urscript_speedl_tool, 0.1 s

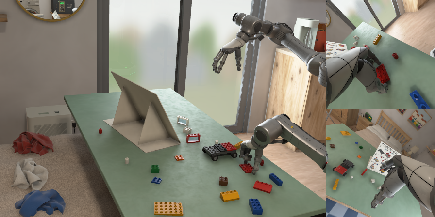R 333 415 1711, 0 100 0, -92 0 -38, 104, tips 9 -10 133, 25 112 135, 7 113 135, -11 113 131. L 402 735 1368, 0 100 0, 25 0 -97, 45, tips 12 -8 132, 16 -92 134, 7 -47 80, -11 -43 71. Base. Camera 749, 2 34 94, 100 -6 0

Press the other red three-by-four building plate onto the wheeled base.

speedl(in_tool([0.000, 0.000, 0.000, 0.00, 0.00, 0.00]), a=5) # right
rq_move(0) # right
set_thumb([0.000, 0.000, 0.000]) # right
set_index([0.000, 0.000, 0.000]) # right
set_middle([0.000, 0.000, 0.000]) # right
set_ring([0.000, 0.000, 0.000]) # right
speedl(in_tool([0.000, 0.000, 0.000, 0.00, 0.00, 0.00]), a=5) # left
rq_move(154) # left
set_thumb([0.007, -0.037, -0.030]) # left
set_index([0.001, 0.035, -0.033]) # left
set_middle([0.000, 0.000, 0.000]) # left
set_ring([0.000, 0.000, 0.000]) # left
set_base([0.000, 0.000, 0.00])
